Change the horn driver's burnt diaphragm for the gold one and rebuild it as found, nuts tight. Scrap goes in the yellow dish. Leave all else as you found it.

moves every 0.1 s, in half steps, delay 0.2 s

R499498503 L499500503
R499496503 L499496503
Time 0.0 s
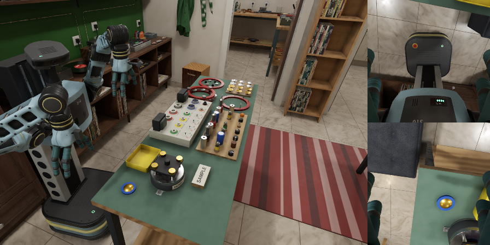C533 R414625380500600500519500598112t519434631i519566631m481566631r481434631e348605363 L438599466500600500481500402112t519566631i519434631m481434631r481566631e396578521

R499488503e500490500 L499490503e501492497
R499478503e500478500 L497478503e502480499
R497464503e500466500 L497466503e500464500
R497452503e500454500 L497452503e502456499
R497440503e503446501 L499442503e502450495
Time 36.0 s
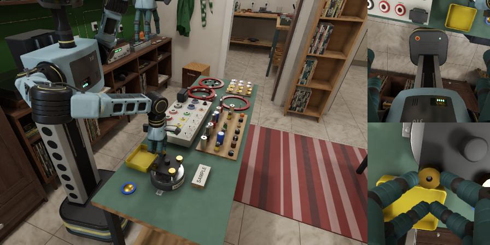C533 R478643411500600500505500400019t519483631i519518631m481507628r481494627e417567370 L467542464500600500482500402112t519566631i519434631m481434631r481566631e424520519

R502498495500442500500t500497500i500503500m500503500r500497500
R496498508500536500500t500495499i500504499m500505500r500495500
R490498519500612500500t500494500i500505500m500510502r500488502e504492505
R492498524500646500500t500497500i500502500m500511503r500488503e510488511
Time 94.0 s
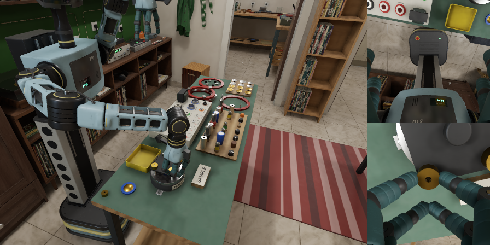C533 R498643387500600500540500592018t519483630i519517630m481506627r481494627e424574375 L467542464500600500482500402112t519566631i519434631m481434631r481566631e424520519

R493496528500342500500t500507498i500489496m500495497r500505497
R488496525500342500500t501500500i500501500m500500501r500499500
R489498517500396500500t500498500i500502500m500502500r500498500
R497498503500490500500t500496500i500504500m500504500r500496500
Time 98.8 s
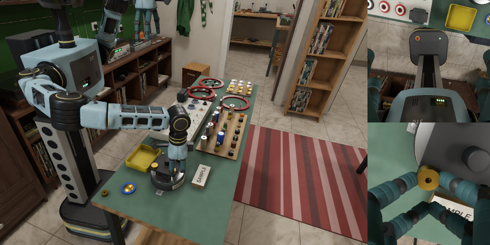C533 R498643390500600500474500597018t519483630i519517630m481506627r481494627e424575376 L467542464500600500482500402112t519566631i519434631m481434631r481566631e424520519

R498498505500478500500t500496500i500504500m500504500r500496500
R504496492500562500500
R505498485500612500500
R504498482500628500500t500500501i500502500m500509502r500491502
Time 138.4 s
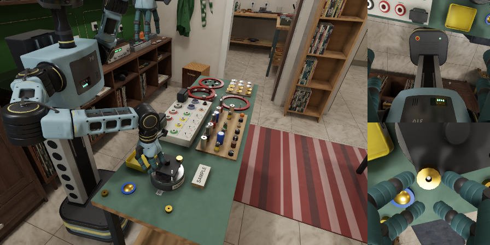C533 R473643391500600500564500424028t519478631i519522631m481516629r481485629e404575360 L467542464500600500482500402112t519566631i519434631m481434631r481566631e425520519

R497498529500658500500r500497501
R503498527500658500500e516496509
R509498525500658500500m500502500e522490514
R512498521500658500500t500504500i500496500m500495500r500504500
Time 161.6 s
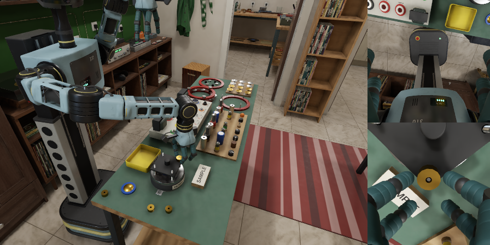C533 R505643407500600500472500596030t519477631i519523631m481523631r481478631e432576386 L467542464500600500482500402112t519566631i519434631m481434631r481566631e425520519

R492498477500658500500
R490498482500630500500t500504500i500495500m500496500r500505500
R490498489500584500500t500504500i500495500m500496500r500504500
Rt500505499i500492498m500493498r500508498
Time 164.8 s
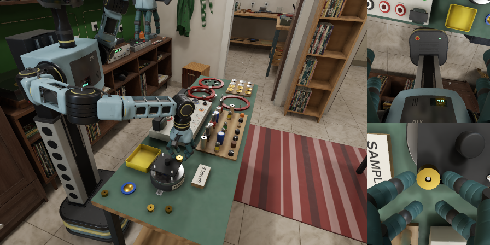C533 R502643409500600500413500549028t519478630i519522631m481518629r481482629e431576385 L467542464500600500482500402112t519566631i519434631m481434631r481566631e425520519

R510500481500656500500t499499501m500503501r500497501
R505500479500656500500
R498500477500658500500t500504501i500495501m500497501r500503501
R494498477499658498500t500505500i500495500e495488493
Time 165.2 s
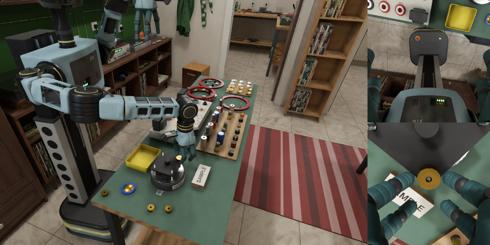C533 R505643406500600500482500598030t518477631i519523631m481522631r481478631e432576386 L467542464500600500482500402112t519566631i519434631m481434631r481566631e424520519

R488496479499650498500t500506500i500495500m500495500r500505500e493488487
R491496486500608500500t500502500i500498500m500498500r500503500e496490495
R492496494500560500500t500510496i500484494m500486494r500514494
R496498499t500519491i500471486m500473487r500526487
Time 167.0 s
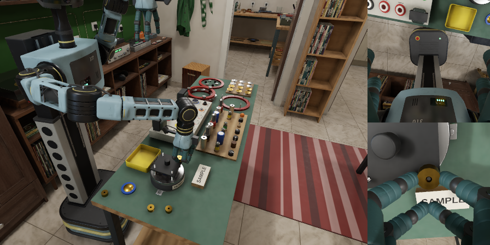C533 R505643404500600501522499597019t519483631i519517631m481506627r481493627e431575386 L467542464500600500482500402112t519566631i519434631m481434631r481566631e425520519

R485498524500342500500t500510497i500484494r500503499
R480498522500342500500m500497499
R477498519500342500500m500497499
R475498513500342500500
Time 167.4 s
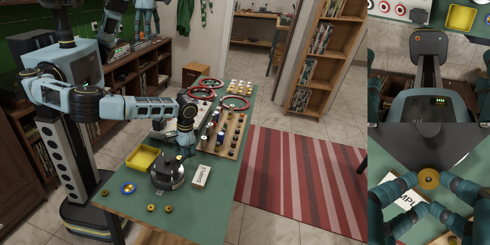C533 R504643408500600500439500579019t518483631i519517631m481506627r481493627e431576385 L467542464500600500482500402112t519566631i519434631m481434631r481566631e424520519

R473498507500342500500i500485494m500498499r500502499
R473498501500342500500t500507498i500489496m500499499
R473498497498344501500t500502499i500496499m500499500r500501500e485496480
R476498493498360501500t500499500i500501500m500501500r500499500e488498483
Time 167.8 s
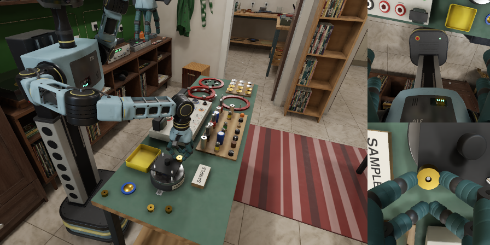C533 R500643410500600500400500502019t519482631i519517631m481507627r481493627e429576382 L467542464500600500482500402112t519566631i519434631m481434631r481566631e425520519

R489498498500442500500t500497500i500503500m500503500r500497500e496494495
R504498505500536500500t500495500i500505500m500505500r500495500
R516498509500612500500t500495500i500505500m500511502r500489502
R522498509500646500500t500497500i500503500m500511503r500489503
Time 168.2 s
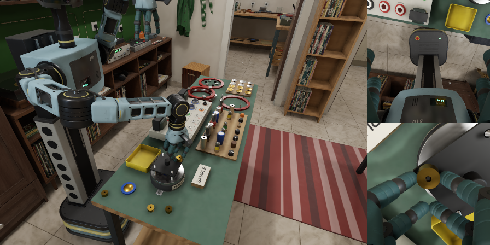C533 R497643409500600500418500443024t519479631i519520631m481509628r481492627e428576380 L467542464500600500482500402112t519566631i519434631m481434631r481566631e425520519

R522498503500656500500t500500499m500510503r500490503
R523498498500658500500t500501500
R520498491499658498500m500504501r500496501
R519498487499658498500
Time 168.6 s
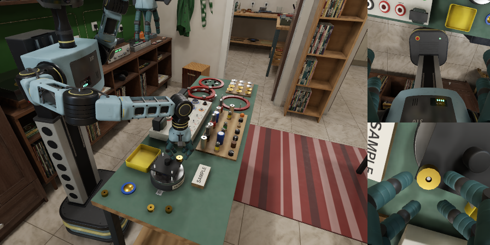C533 R501643410500600500402500517031t519476631i519523632m481520630r481480630e430576384 L467542464500600500482500402112t519566631i519434631m481434631r481566631e425520519

R515498482499658498500
R510498480500658500500
R505498479500656500500r500499500
R498498477500656500500t500505500i500494500m500495500r500505500e500494500
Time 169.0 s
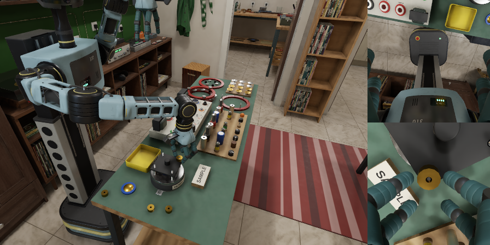C533 R504643407500600500452500588031t519477631i519523632m481522631r481478631e432576386 L467542464500600500482500402112t519566631i519434631m481434631r481566631e425520519

R494498477500656500500r500505500e494488494
R488498479499650498500t500505500i500494500m500495500e493490487
R491498486499608498500t500501500i500497499m500499500r500501500e495496491
R492498494500560500500t500507497i500488495m500490496r500510496e499502496
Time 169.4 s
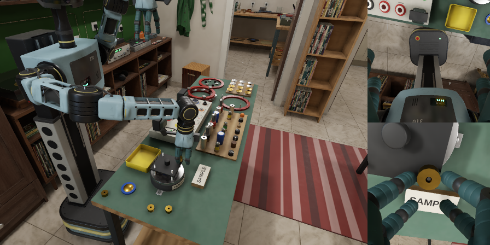C533 R504643404500600500537500593022t519481631i519519632m481519631r481481631e431575385 L467542464500600500482500402112t519566631i519434631m481434631r481566631e425520519

R496498499500522500500t500515493i500476489m500479490r500521490e501500502
Rt500520491i500470484m500473486r500527486
Rt500518492m500481490r500519490
Rt500518492i500470485
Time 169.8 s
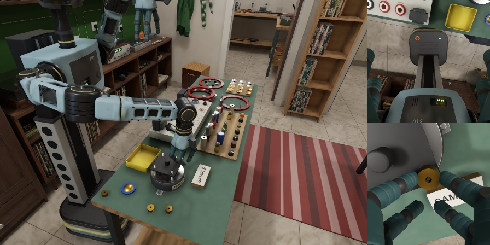C533 R504643402500600500568500573018t519483630i519517631m481506626r481494626e430574384 L467542464500600500482500402112t519566631i519434631m481434631r481566631e425520518

Ri500471486m500486493r500514493
Rt500518493i500472486
Rt500517493m500487493r500513493
Ri500473487m500487493r500513493
Rt500516494i500475488m500488494r500511494
Rt500515494i500475489m500489495r500511495
Ri500476489m500490495r500510495
hold
R498496501t500514495i500477490m500491496r500509496
Rt500513495i500478491m500492496r500508496
R499496504500474500500i500479491
R504496511500426500500m500493496r500507496
R507496519500382500500t500512496r500507497
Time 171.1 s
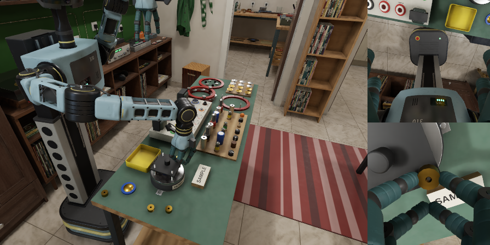C533 R504643402500600500567500575018t519483630i519517631m481506627r481494627e430574384 L467542464500600500482500402112t519566631i519434631m481434631r481566631e425520518

R504496524500354500500i500480492m500493497
R499496528498346501500
R495496527498342501500m500494497r500506497
R488496527498342501500t500511496i500481492
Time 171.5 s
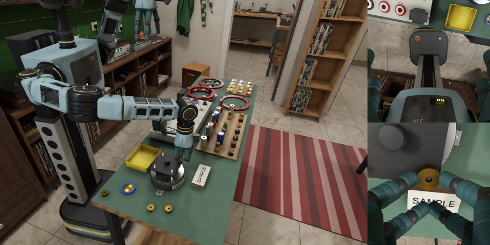C533 R505643405500600500501500600018t519483630i519517631m481506627r481494627e431575386 L467542464500600500482500402112t519566631i519434631m481434631r481566631e425520518

R483496523500342500500i500482493m500495498r500505498
R479496520500342500500t500510496i500483493m500496498r500504498
R476496515500342500500
R474496511498342501500t500510497i500484494r500503499
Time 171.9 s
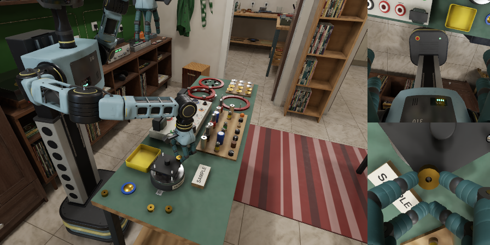C533 R503643409500600500423500563018t519483630i519517631m481506627r481494627e431576385 L467542464500600500482500402112t519566631i519434631m481434631r481566631e425520518

R472496505498344501500m500496498r500504498e490496484
R472496499498344501500t500505498i500491497m500498499r500502499
R475496494501344502500t500500499i500500499m500500501r500501500
Rt500498500i500502500m500502500r500498500
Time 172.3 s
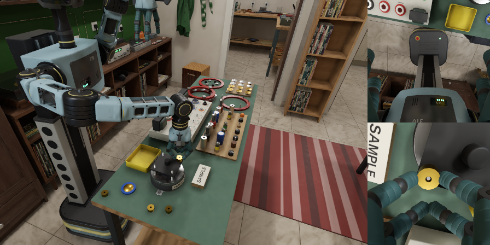C533 R499643410500600500402500480019t519483631i519517631m481506627r481493627e429576381 L467542464500600500482500402112t519566631i519434631m481434631r481566631e425520519

R496496501500490500500t500496500i500504500m500504500r500496500
R509498507500580500500t500495500i500505500m500510501r500490501
R518500509500634500500t500495500i500504500m500512502r500489502
R522500507500652500500t500499501i500502500m500511503r500490503
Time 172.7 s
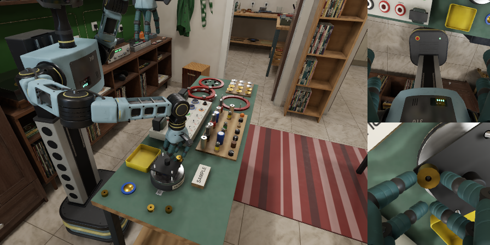C533 R498643409500600500411500455027t519479631i519521631m481511628r481489628e428576380 L467542464500600500482500402112t519566631i519434631m481434631r481566631e425520519

R523500500500656500500r500493502
R522498496500658500500m500504501r500495502e518496528
R519498489500658500500m500503501
R516498486498658501500
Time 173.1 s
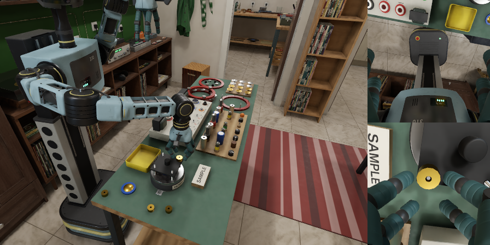C533 R502643410500600500408499539030t519477632i519523631m481521631r481479630e430576384 L467542464500600500482500402112t519566631i519434631m481434631r481566631e425520519

R512498481498658501500
R508498480497656499500r500499500
R503498478499656498500
R496498476499656498500t499506500i500495500m500495500r500505500
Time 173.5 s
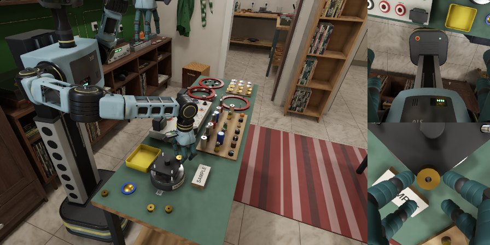C533 R505643407499600500472500596030t519477632i519523631m481523631r481478631e432576386 L467542464500600500482500402112t519566631i519434631m481434631r481566631e424520519

R491498475499658498500
R490498482500632500500t500506500i500495500m500494500r500505500
R490498491500584500500t500502499i500499499m500498499r500501499
Rt500508497i500489496m500490496r500510496
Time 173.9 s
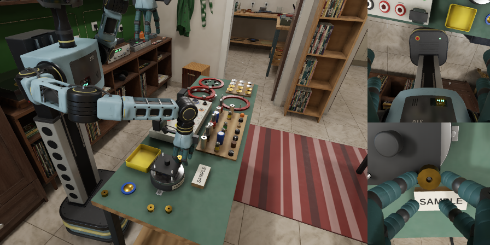C533 R504643403500600500555500584022t518482632i519520631m481518631r481482631e431575384 L467542464500600500482500402112t519566631i519434631m481434631r481566631e424520519

R496498501500512500500t500514494i500480492m500482492r500518492
Rt500516493i500476490m500480491r500521491
Rr500514493
R499496504500492500500t500515494i500478491m500492496r500508496
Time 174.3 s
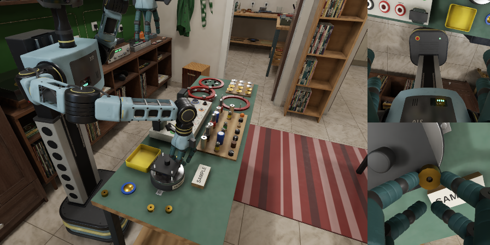C533 R503643402500600500568500573018t518484631i519518631m481506626r481494626e430575384 L467542464500600500482500402112t519566631i519434631m481434631r481566631e424520519

R503496509500450500500t500513495i500480492m500493497r500507497
R506496517500402500500i500481493m500494498r500506498
R506496523500364500500t500512496i500482493r500505498
R503496527500348500500m500495498r500505498
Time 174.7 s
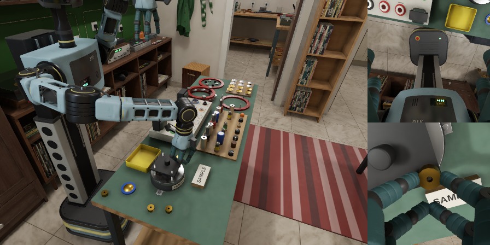C533 R504643403500600500551500586018t518484631i519518631m481506627r481494627e431575385 L467542464500600500482500402112t519566631i519434631m481434631r481566631e424520519

R497496529500344500500t500511496i500483494m500496498r500504498
R491496529500344500500t500510497i500485495m500497499r500502499e505496509
R486496526500344500500t500509497i500487496m500499500r500501500e501494502
R481496524500342500500e495500493
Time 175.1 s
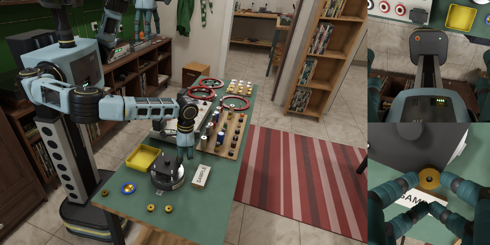C533 R505643407500600500468500595018t519484631i519518631m481506627r481494627e432576386 L467542464500600500482500402112t519566631i519434631m481434631r481566631e424520519

R477496519500342500500t500508497i500489496m500501500r500500501e494500489
R473498514500342500500i500490497r500499501
R471498508500342500500t500507498i500492497m500502501r500498501
R471496502500342500500t500505498i500494498
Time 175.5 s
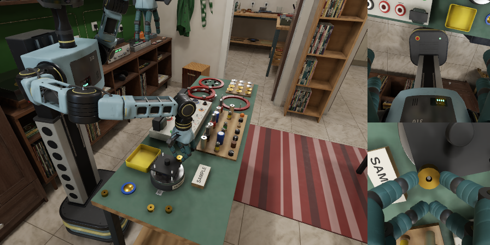C533 R502643410500600500406500535019t519483631i519518631m481508628r481492628e430575384 L467542464500600500482500402112t519566631i519434631m481434631r481566631e424520519

R473498497498342501500t500502499i500498499m500501500r500500499
R476498493498360501500t500499500i500501500
R489498498500442500500t500497500i500503500m500502500r500498500
R504498505500538500500t500495500i500505500m500505500r500495501
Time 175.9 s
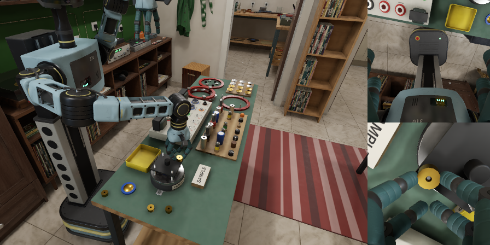C533 R498643409500600500413500450021t519482631i519519631m481509628r481492628e428576380 L467542464500600500482500402112t519566631i519434631m481434631r481566631e424520519

R516498509500614500500t500494500i500506500m500510502r500489502
R522498509500646500500t500497500i500502500m500511502r500489502
R522498503500656500500m500509502r500491502
R523498498500656500500t500501500r500494502e516498526
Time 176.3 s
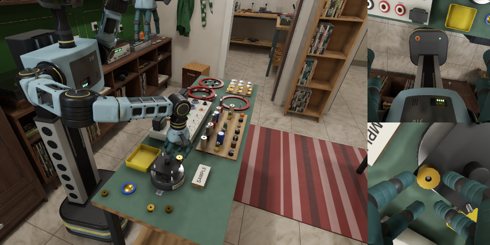C533 R499643410500600500401500484032t519476631i519524631m481517629r481484629e429576382 L467542464500600500482500402112t519566631i519434631m481434631r481566631e425520519

R520498491500658500500m500503501e512496523
R519498487499658498500m500502501
R515498482499658498500
R510498480500658500500r500499500
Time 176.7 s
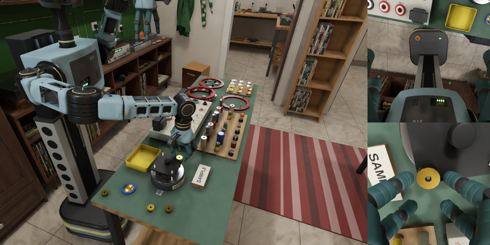C533 R503643409500600500426500567030t519477631i519523631m481522631r481478631e431576385 L467542464500600500482500402112t519566631i519434631m481434631r481566631e424520519

R505498479500656500500
R498498477500658500500t500506500i500495500m500495500r500505500
R494498477500658500500
R490498478500650500500t500506500i500495500m500495500r500505500
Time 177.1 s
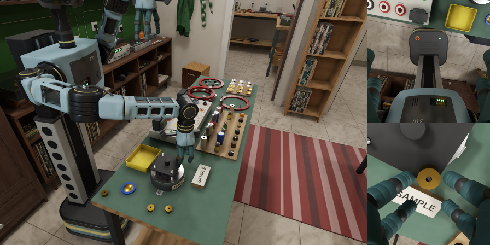C533 R505643405500600500505500600028t519478631i519522631m481522631r481478631e431576386 L467542464500600500482500402112t519566631i519434631m481434631r481566631e425520519

R491498486500608500500t500502500i500498500m500498500r500502500
Rt500509496i500487495m500488495r500513495
Rt500516493i500475489m500477489r500523489
Rt500517492i500473487m500477488r500523488
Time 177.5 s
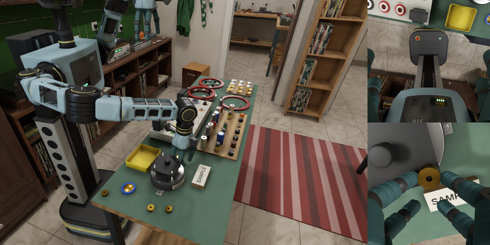C533 R504643402500600501567500575020t519483631i519519631m481516630r481485630e430575384 L467542464500600500482500402112t519566631i519434631m481434631r481566631e425520519

Rt500517493i500475488m500485493r500514493
Rt500515494i500477490m500490496r500510496
R500496506500474500500t500514495i500479491m500492497r500508497
R505498513500428500500t500513495i500480492r500508497
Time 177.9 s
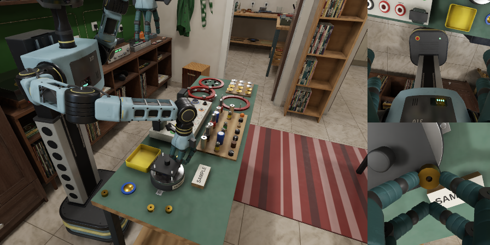C533 R504643402500600501568500573018t519484630i519518631m481506626r481494627e430575384 L467542464500600500482500402112t519566631i519434631m481434631r481566631e425520519

R505498521500382500500t500512496i500481493m500494497r500506497
R505498526500354500500t500511496i500483494m500495498r500505498
R499496528500346500500i500484494m500496498r500504498e507500514
R493498528500344500500t500510497i500485495m500497499r500503499
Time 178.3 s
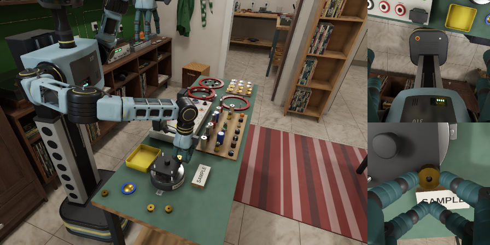C533 R505643404500600501523499597018t519484631i519518631m481506627r481494627e431576385 L467542464500600500482500402112t519566631i519434631m481434631r481566631e425520519

R488498527499342498500t500509497i500486495m500498499r500502499
R483498525500342500500i500487495m500499499r500501499
R479498520500342500500t500508498i500488496m500499500
R476498515500342500500i500489496r500501500
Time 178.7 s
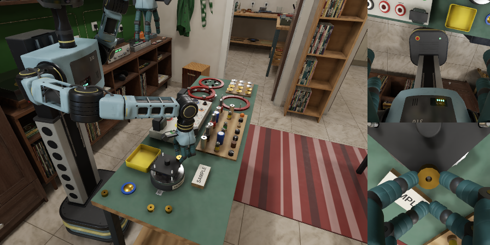C533 R504643408500600500439500579018t519483631i519518631m481507627r481494628e431576386 L467542464500600500482500402112t519566631i519434631m481434631r481566631e424520519

R474498509500344500500m500499500
R472498504500344500500m500499500r500500501
R472498499500344500500t500504499i500494499m500500499r500500499
R472498493500342500500t500499500i500499500m500500499r500500499
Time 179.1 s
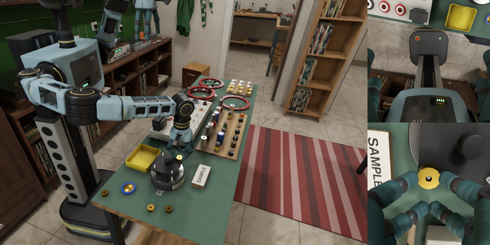C533 R500643410500600500400500502019t519483631i519518631m481507628r481493628e429576383 L467542464500600500482500402112t519566631i519434631m481434631r481566631e424520519

R481498494500394500500t500498500i500502500m500502500r500498500
R496498501500490500500t500496500i500504500m500504501r500496501e501498502
R512498509500580500500t500495500i500507500m500510502r500490502e513496519
R520498510500634500500t499495499i500504500m500511502r500489502e518492528
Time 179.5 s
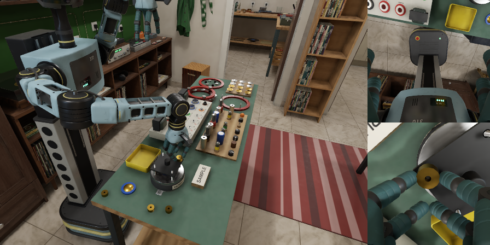C533 R497643409500600500418500442024t519480632i519520631m481509628r481491628e427576380 L467542464500600500482500402112t519566631i519434631m481434631r481566631e425520519

R524498507500652500500t499498499m500510502r500490502
R523498500500656500500m500507502r500493502
R521498495500658500500t500501500r500495501
R519498489500658500500m500503501
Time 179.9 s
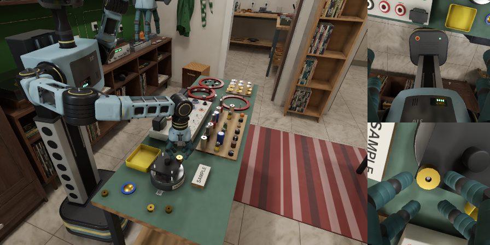C533 R501643410500600500401500517031t518476631i519523631m481520630r481480630e430575383 L467542464500600500482500402112t519566631i519434631m481434631r481566631e425520518

R516498486498658501500
R513498483498658501500
R508498480497658499500
R502498476499658498500
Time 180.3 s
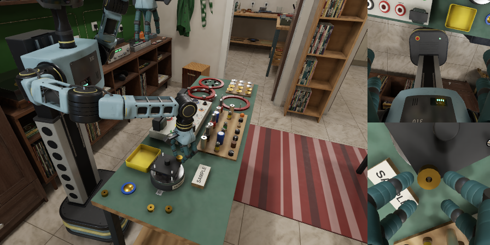C533 R504643408499600500452499587031t519477631i519523631m481523631r481477631e432576386 L467542464500600500482500402112t519566631i519434631m481434631r481566631e425520518

R496498476499656498500t500504500i500495500m500495500r500504500
R490498476500656500500
R490498482500630500500t500504500i500495500m500495500r500504500
R490498491500584500500t500504500i500495500m500496500r500504500
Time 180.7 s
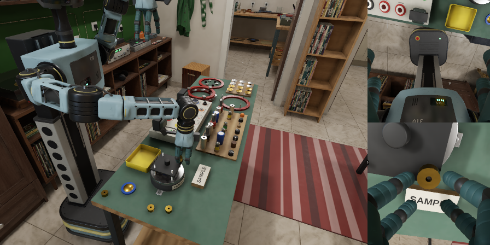C533 R504643403500600500537500593025t519480631i519520631m481520631r481480631e431575385 L467542464500600500482500402112t519566631i519434631m481434631r481566631e425520518

R495498498t500504499i500491497m500493498r500507498
Rt500516494i500474488m500476489r500523490
Rt500525487i500461476m500465478r500535479
Rt500524488i500464478m500473482r500527483
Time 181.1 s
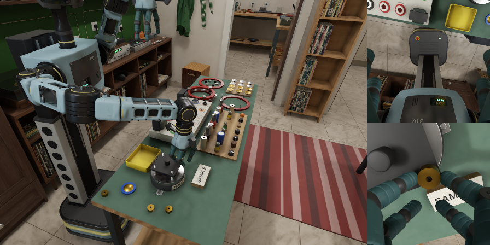C533 R504643402500600500568500573020t519482631i519518631m481510629r481489628e430575384 L467542464500600500482500402112t519566631i519434631m481434631r481566631e425520518

R499498503500492500500t500521491i500468483m500482490r500518490
R503498509500450500500t500519492i500470485m500484491r500516491
R506498517500402500500t500518493i500471486m500486493r500515493
R506498523500364500500t500517493i500473487m500487493r500514493
